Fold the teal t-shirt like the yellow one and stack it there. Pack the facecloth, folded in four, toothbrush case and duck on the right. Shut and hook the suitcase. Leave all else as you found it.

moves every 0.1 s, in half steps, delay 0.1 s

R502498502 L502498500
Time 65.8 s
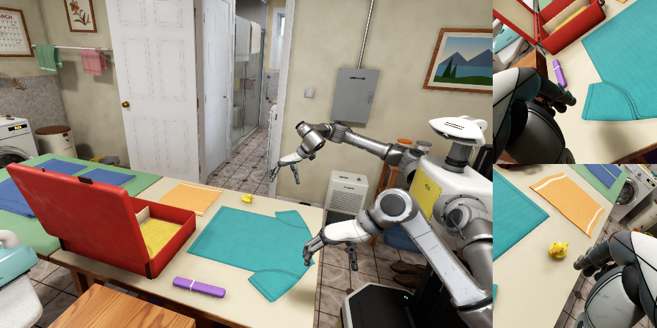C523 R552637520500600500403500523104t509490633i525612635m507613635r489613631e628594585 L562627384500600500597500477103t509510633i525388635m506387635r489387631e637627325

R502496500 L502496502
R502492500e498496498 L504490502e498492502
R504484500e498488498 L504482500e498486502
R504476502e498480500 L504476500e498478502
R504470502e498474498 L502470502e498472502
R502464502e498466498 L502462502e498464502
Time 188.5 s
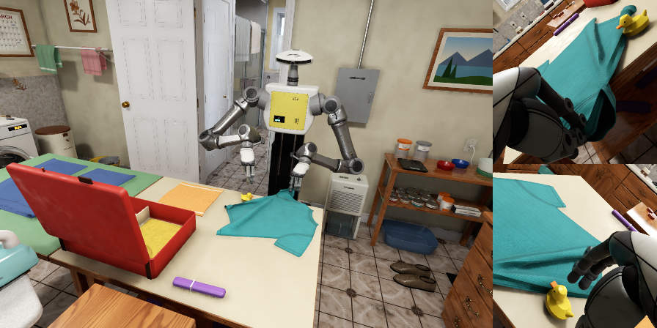C523 R510645533501600497492497400052t513517634i526585635m507587635r489544571e452625619 L569662545490598482544521587000t519446632i529439638m505458630r489449631e666648599

R502516468503532501500t500499500m500499500r500500501 Lt503475486
R502516470501530502500 Lt503475486
R501514472501528502500 Lt503475486
R502512474501524502500 Lt503475486
R501510478502522499500 Lt503475486
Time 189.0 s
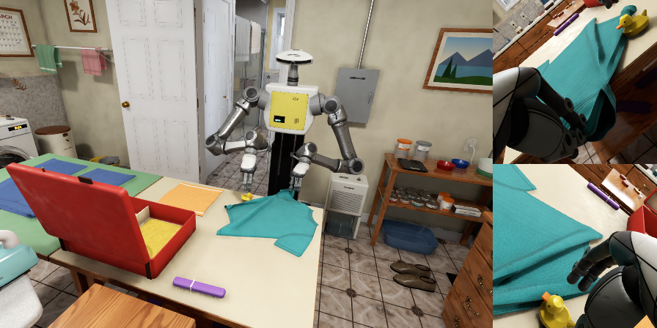C523 R510649526500600499469499405053t513516634i526585635m507586635r489544572e462629611 L569662545490598482544521587000t519446632i529439638m505458630r489449631e666648599

R501506485500518500500 Lt503475486
R502504493500510500500 Lt503475486
R501500497 Lt503475486
Lt503475486
Lt503475486
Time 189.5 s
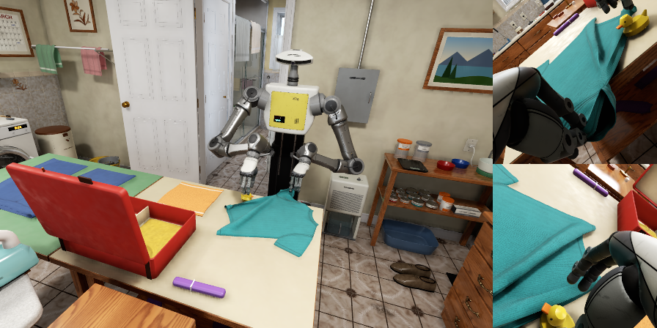C523 R510651522500600500459500409053t513516634i526585635m507586635r489544572e466630609 L570662545490598482544521587000t519446632i529439638m505458630r489449631e666648599

Rt500502500i500498500m500498500 Lt503475486
R501504504t500501500i500499500m500499500 Lt503475486
R501510504t500509499i499496500m500496499r500500499 Lt503475486
R501514502t500501500i500499500m500499500r500499500e496500501 Lt503475486
R501516502t500502500i500499500m500499500r500499500 Lt503475486
R499518503t500510498i500494499m500494499r500500498 Lt503475486
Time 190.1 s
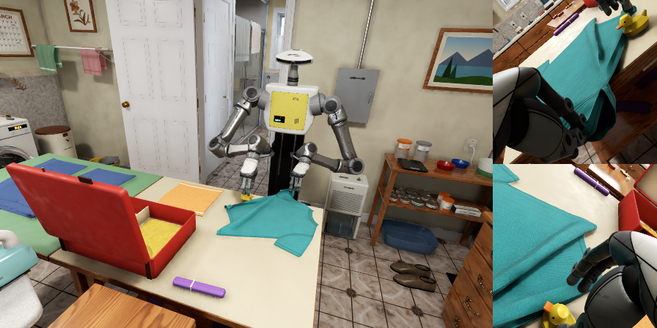C523 R511653523500600500459500409046t514521634i525583635m507583635r489543571e465630610 L570662545490598482544521587000t519446632i529439638m505458630r489449631e666648599

R499520504t500500501i500499500m500499500r500501500 Lt503475486
R501520504t500503500i500498500m500498500 Lt503475486
R503518503t499494501i500502501m500502501r500500501 Lt503475486
R501516504i500501500 Lt503475486
R501512504 Lt503475486
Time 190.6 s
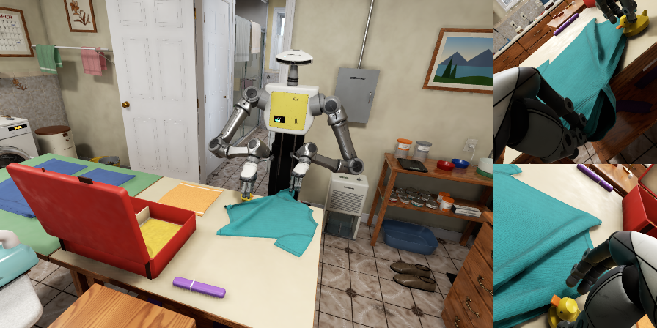C523 R511659523500600500459500409043t514521634i525581636m507581635r489544571e466632612 L570662545490598482544521587000t519446632i529439638m505458630r489449631e666648599

R501506502 Lt503475486
Lt503475486
R501498502 Lt503475486
Lt503475486
Rt500502500i500499500m500498500 Lt503475486
Rt501505500i500496500m500495500 Lt503475486
Rt501505500m500495500 Lt503475486
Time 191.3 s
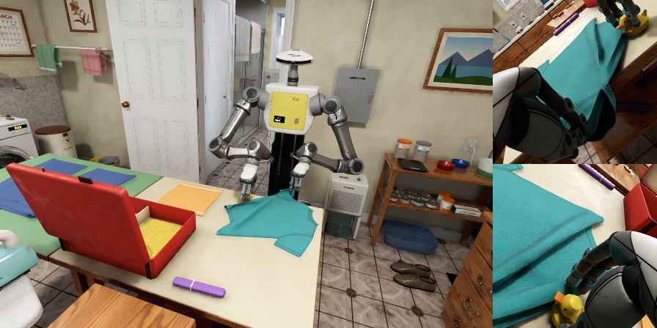C523 R511660523500600500459500409043t514521634i525581635m507580635r489543571e466632612 L570662545490598482544521587000t519446632i529439638m505458630r489449631e666648599

Rt501505500i500496500m500495500 Lt503475486
Rt501504500i500496500m500495500 Lt503475486
Rt501504500i500496500m500495500 Lt503475486
Rt501504500i500496500m500495500 Lt503475486
Rt501504500i500496500m500495500 Lt503475486
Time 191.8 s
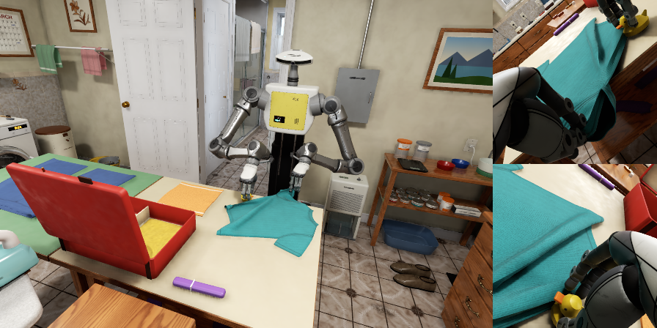C523 R511660523500600500459500409027t515529634i525574635m507571635r489543571e466632612 L570662545490598482544521587000t519446632i529439638m505458630r489449631e666648599

Rt501504500i500496500m500495500 Lt503475486
Rt501504500i500496500m500495500 Lt503475486
Rt500499500i500496500m500497500 Lt503475486
Ri500496500m500500499 Lt503475486
Ri500496500m500500499 Lt503475486
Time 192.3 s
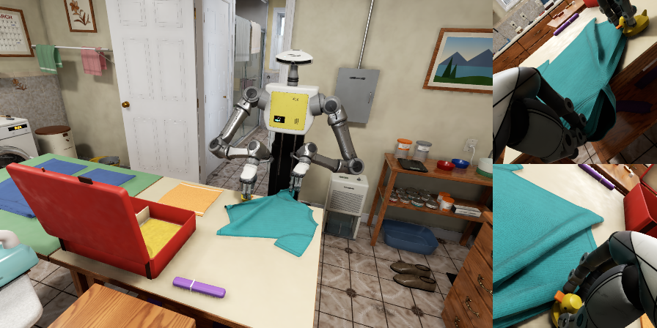C523 R511660523500600500459500409021t515530634i525568635m507567636r489543571e466632612 L570662545490598482544521587000t519446632i529439638m505458630r489449631e666648599

Ri500495500 Lt503475486
Rt500502500i500499500 Lt503475486
Rt501507498i500499499m500498499 Lt503475486
Rt501511498i499498499m500496499r500500497 Lt503475486
Rt501506499i499498499m500498499 Lt503475486
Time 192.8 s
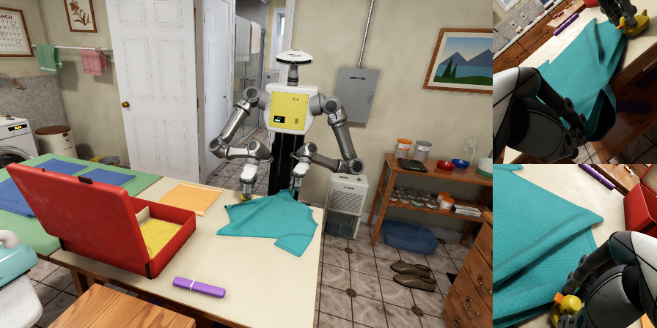C523 R511660523500600500459500409020t515531634i526566635m507567635r489543571e466632612 L570662545490598482544521587000t519446632i529439638m505458630r489449631e666648599

Rt500505499i499496499m500497499r500500497 Lt503475486
Rt500506499r500500497 Lt503475486
Rt500507498r500500497 Lt503475486
Rt500508498i499495499m500496499r500500497 Lt503475486
Rt500508498r500501497 Lt503475486
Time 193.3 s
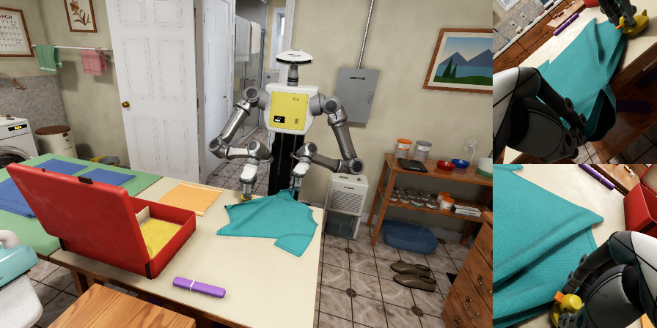C523 R511660523500600500459500409019t515531634i525566635m507567635r489544566e466632612 L570662545490598482544521587000t519446632i529439638m505458630r489449631e666648599

Rt500508498r500501497 Lt503475486
Rt500509498r500501497 Lt503475486
Rt500509498 Lt503475486
Rt500509498i499494498m499496498r500501498 Lt503475486
Rt500509498 Lt503475486
